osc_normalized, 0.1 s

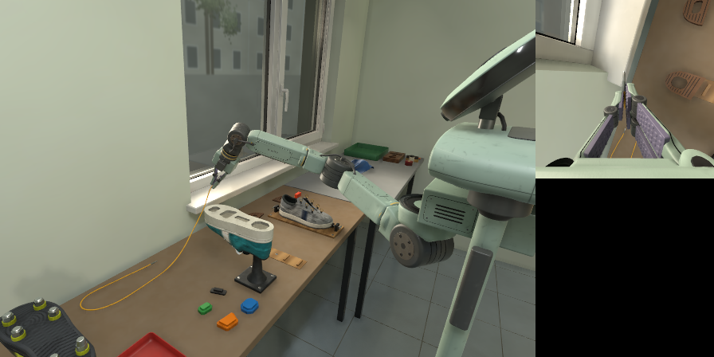R 982 17 1008, 53 1 -85, -79 -36 -49, 2. Base. Camera 99 781 1439, 59 -73 -33, -77 -64 3

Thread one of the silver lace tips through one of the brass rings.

[0.000, 0.000, 0.000, 0.000, 0.000, 0.000, 1.00, 0.001, -0.018, 0.002]
